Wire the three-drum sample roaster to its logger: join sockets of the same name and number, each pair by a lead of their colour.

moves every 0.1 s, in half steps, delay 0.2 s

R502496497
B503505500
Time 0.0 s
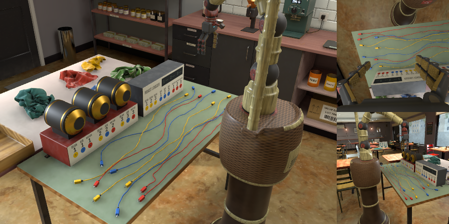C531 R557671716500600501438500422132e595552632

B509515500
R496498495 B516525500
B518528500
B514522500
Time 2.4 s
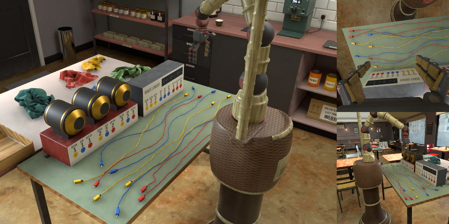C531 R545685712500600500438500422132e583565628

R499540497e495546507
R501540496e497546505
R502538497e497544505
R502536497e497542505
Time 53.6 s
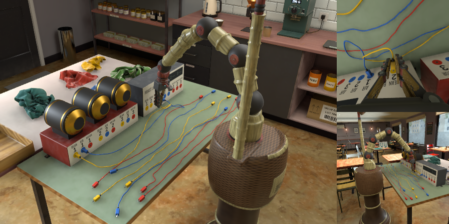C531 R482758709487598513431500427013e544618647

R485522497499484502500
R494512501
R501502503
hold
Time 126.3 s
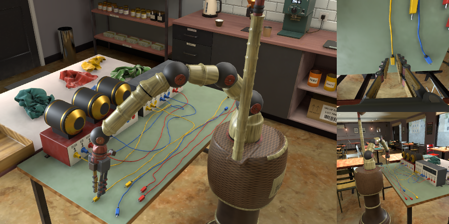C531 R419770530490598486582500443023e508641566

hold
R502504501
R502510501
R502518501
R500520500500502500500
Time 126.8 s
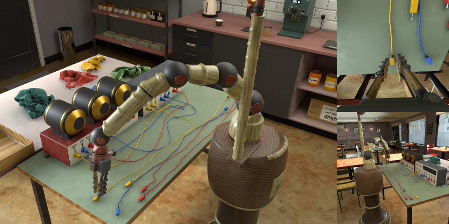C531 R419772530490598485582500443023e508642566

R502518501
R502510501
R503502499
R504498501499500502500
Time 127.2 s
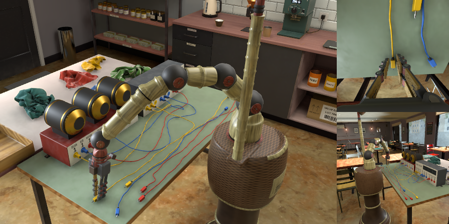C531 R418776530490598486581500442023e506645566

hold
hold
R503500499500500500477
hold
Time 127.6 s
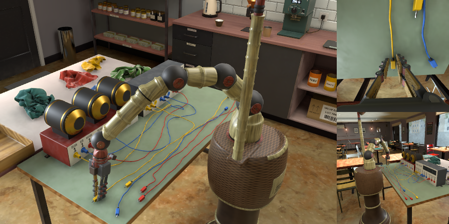C531 R419776530489598485581500442023e506645566

hold
hold
hold
hold
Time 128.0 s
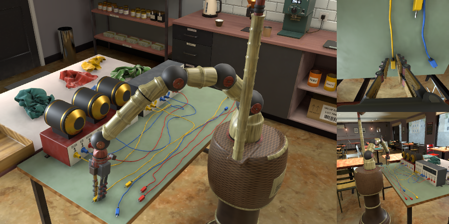C531 R419776530490598485581500442022e506645566

hold
hold
hold
hold
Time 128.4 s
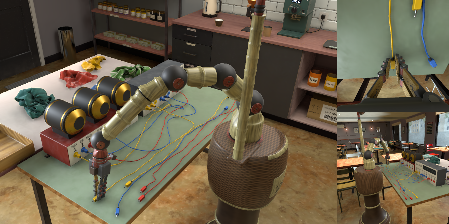C531 R419776530490598485581500442014e506645566

hold
R503498502
hold
hold
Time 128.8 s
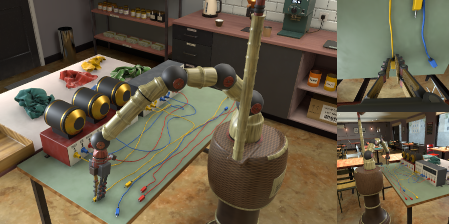C531 R419776530490598485581500442013e506645566

R503474502
R501448503500502500500
R490418510500512500500
R483414522500522500500
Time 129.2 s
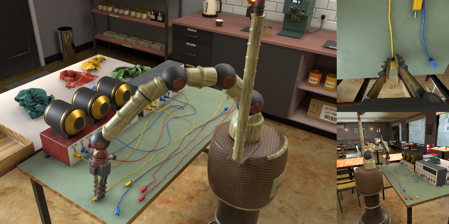C531 R418772530489598485581500441013e508642566

R463434540500532500500
R446466558500538500500
R440488573501540498500
R444492583502542501500
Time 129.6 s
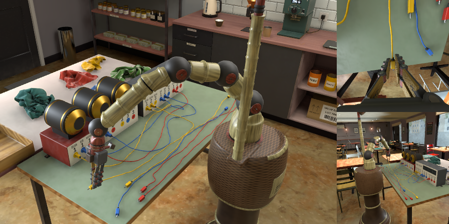C531 R413759536487598487570500428013e508637570

R460490591502542501500
R474488594501540503500
R490488600501540503500
R502492600502540501500
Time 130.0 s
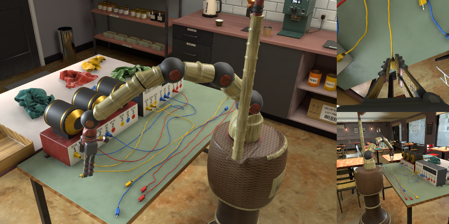C531 R401758557484598492542499409013e504639578

R512492600501542498500
R518490597501542498500
R527492599502540501500
R533492597502540501500
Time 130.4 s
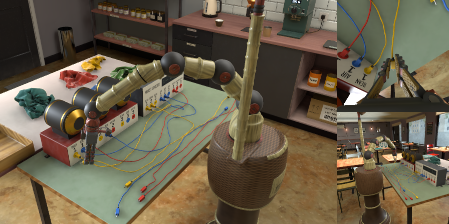C531 R402757575482598496517499401013e506635587

R537492595502540501500
R539492595501540498500
R539496595501540498500
R539498592501542498500
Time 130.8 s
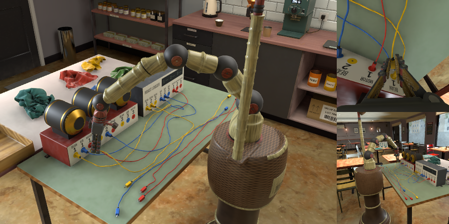C531 R410756598481598502484499401013e510629595

R534510589501542498500
R523520579502540501500
R511528561503534499500
R501530542503528499500
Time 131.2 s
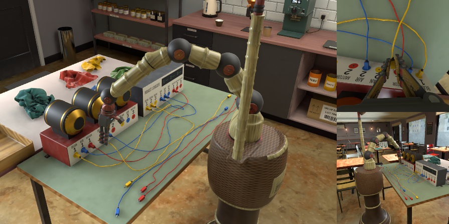C531 R416759616483598507456499410013e512628603

R497522522500516500500
R497512508
R501500503
R504496501502500501500
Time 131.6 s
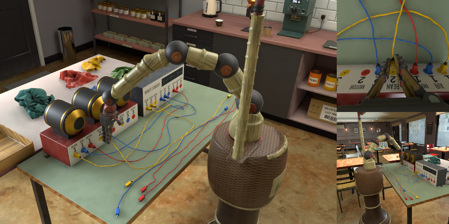C531 R416765622485598510444500417013e509632605

hold
R503496499
hold
hold
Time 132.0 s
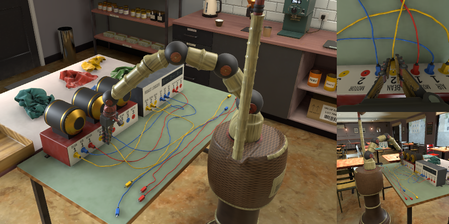C531 R416764622485598510444500417013e509632605

R501496503
R497494505
R494494505
R491494506
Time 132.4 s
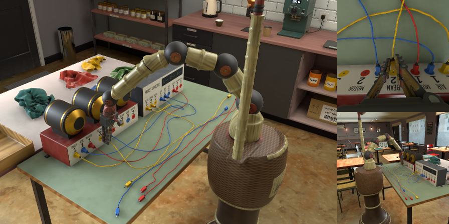C531 R415764622485598510444500417013e509633605

R490496508501500503500
R492494509
R489492509502500504500
R486490510504500505500
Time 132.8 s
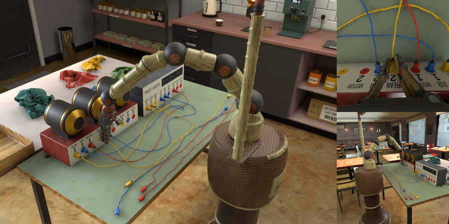C531 R413765624485598510444500417013e508634606

R483490510
R481488514503500507500
R481488514
R477488516
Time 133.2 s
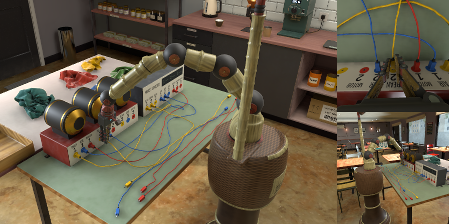C531 R412765624485598511444501417013e507635606

R473488518503500509500
R469486520505500511500
hold
hold
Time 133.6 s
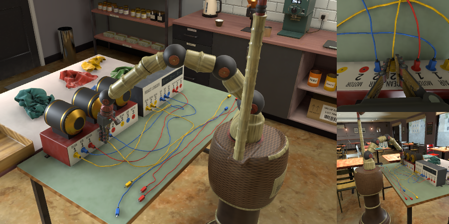C531 R412765625485598511444501417013e506637607

hold
R477486516
R478486514503500509511
R489490509501500506500
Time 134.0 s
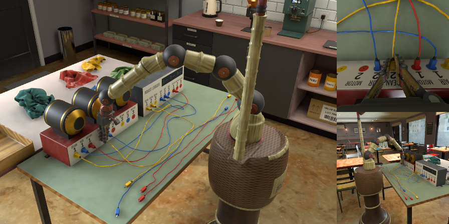C531 R411765625485598511444501417013e506637607

R498494503499500502500
R502496501500500500500
hold
R503496499
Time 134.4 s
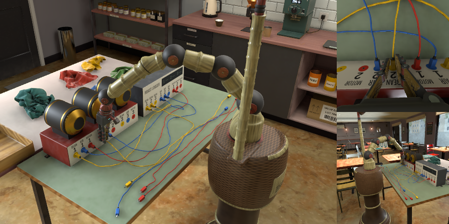C531 R411765626486599509444500417024e506637607

hold
hold
hold
hold
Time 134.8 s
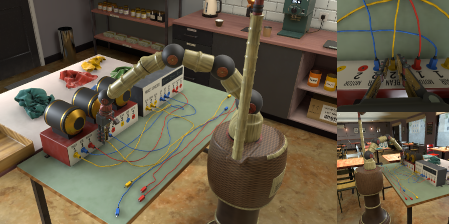C531 R411765625485598511444500417024e507636607

hold
hold
hold
hold
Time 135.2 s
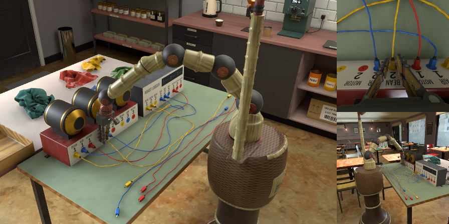C531 R411765625485598511444500417024e507636607

R504494501
R506494502
hold
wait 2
R511482495
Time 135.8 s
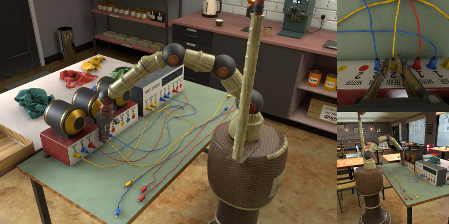C531 R411764626485598511444500417024e507636607

R521468487500498500500
R534454472499488502500
R544452457500478500500
R551466440500468500500
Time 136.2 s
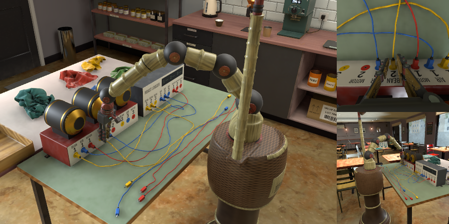C531 R416758622484598510449500414024e511630605

R551486426498462499500
R553502420498460499500
R552504417498458499500
R555504416498458499500
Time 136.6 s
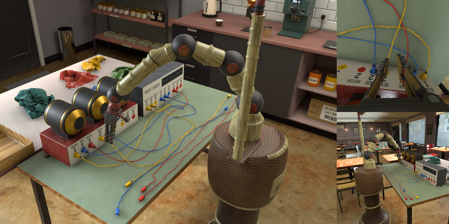C531 R424756608482598506470500405024e518622599

R556502417498458499500
R555502416500460500500
R555504416500460500500
R554504418498458499500
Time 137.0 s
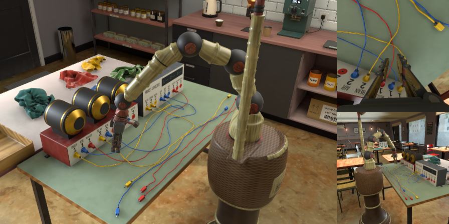C531 R435758590481598500500500400024e524617592

R554504418498458499500
R554504418498460499500
R555502416498460499500
R556502417498458499500
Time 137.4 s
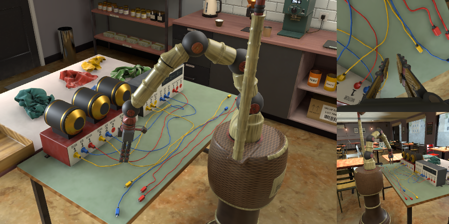C531 R447759571482598495533501406024e529614585

R555504416498458499500
R555504416498460499500
R553504415498460499500
R555506416498460499500
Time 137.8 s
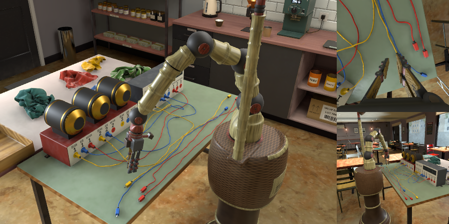C531 R456761555485598490556501417024e533613578

R555508419498458499500
R550514427498458499500
R543522437498460499500
R530530455498466499500
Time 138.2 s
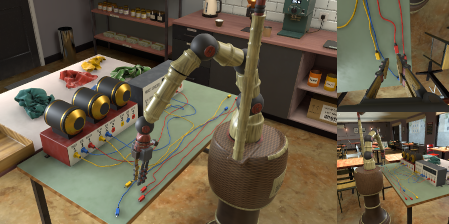C531 R467763538489598486578501438024e536614571

R519530472497472501500
R510520490497484501500
R504510498
R503500499500498500500
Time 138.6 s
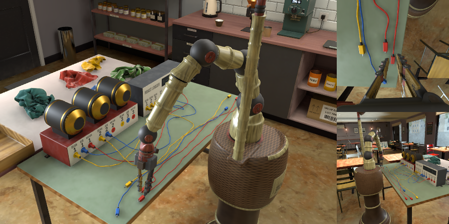C531 R471770531492598484589500455024e534618567

R504498501
hold
hold
hold
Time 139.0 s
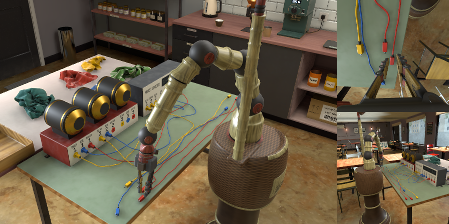C531 R471770531492598484590500455024e534618567

hold
R502498501
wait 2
R502496501
hold
R503498499500502500500
R504504498500510500500
R505512496499520502500
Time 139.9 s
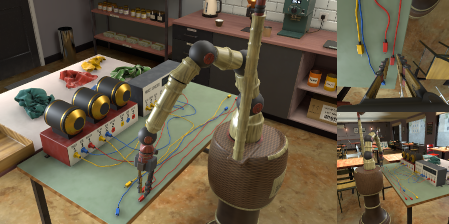C531 R471770531492598484589500455024e534619567

R506520499499522502500
R504524501500520500500
R503518499500512500500
R501508498
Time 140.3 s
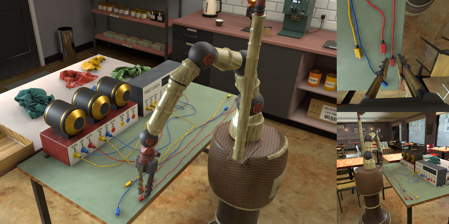C531 R471774531490598485583500444024e532621565

R503502502
hold
hold
R505500503500500500476
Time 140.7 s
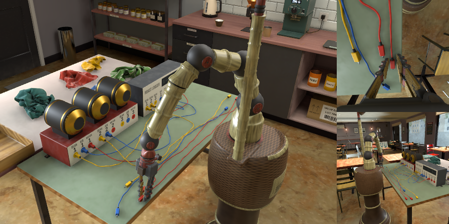C531 R471776530489598485581500441024e532621565

hold
hold
hold
hold
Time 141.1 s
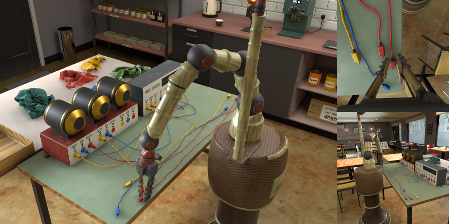C531 R471776530489598485581500441024e532621565

hold
R503498502
hold
hold
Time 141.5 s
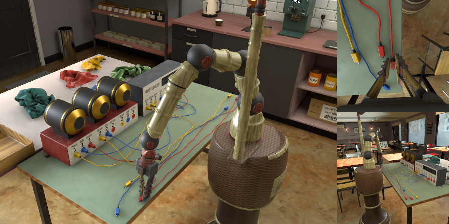C531 R471776531489598485581500441014e532622565

hold
R503474502
R502446504500502500500
R492414509500510500500
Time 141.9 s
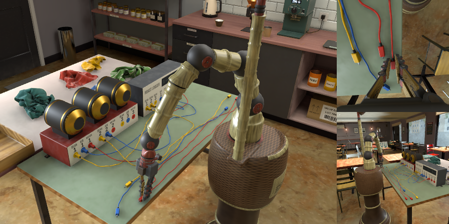C531 R471775531489598485581500441013e532621565

R484402520500518500500
R466408540501526498500
R449426557501532498500
R438442569503536499500
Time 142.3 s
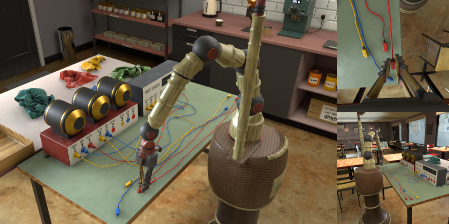C531 R468757535487598486574500432013e539610571

R436448575502536501500
R440450578502534501500
R440450580502534501500
R445456584502534501500
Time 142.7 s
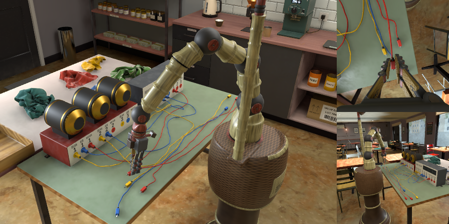C531 R455747550485598489555499416013e539607578

R447462588502534501500
R451470593502534501500
R455478598502536501500
R461486599502536501500
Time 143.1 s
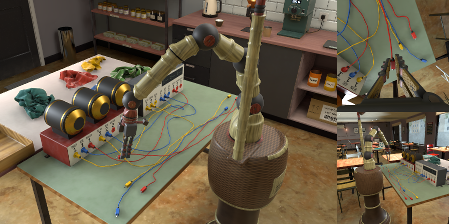C531 R445740566483598493535499407013e536606586

R469494602502534501500
R475502604502534501500
R479510605502534501500
R484518605502534501500
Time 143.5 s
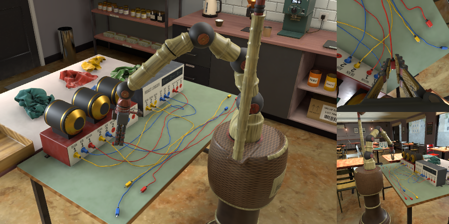C531 R437738588482598498511499401013e533608594

R491524605502534501500
R495530603502534501500
R498532603502534501500
R500538602502534501500
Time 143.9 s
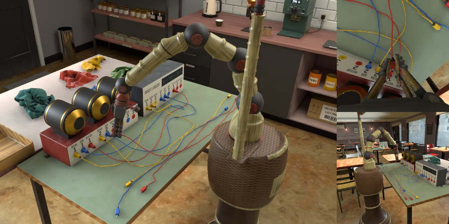C531 R433743610482598502486499401013e528611602

R502542600502534501500
R498552595502534501500
R495558586500534500500
R490556564500530500500
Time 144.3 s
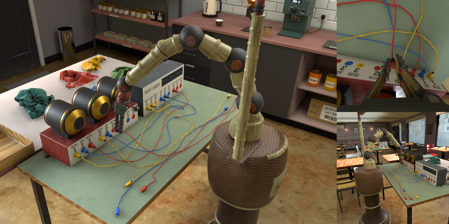C531 R433753633483598507459499409013e523618611

R488546543502522501500
R493530522503512502500
R497514508502506501500
R502504501
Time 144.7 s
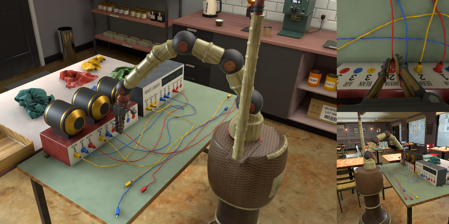C531 R430764644485598510445500417013e517626616

hold
hold
hold
R499496502
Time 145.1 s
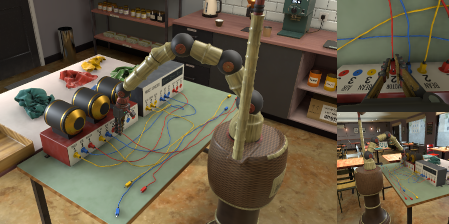C531 R430764644485598510444500417013e516627617

R495496504
R492496504
R493496507502500501500
R493494507502500504500
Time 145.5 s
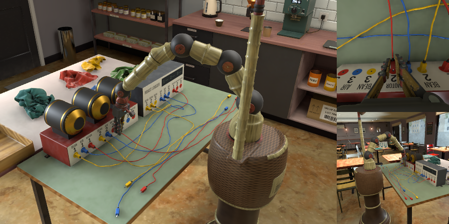C531 R428764645485598510444500417013e516628617

R490492508
R486490510502500504500
R484488513504498505500
R481488514
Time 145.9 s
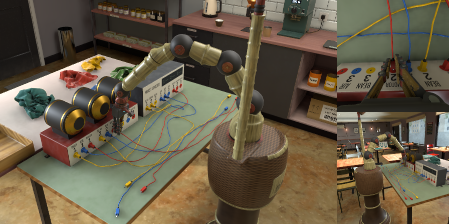C531 R428765645485598511444500417013e515629617

R477488516504500508500
R473488518
R469486520505500511500
R469486520
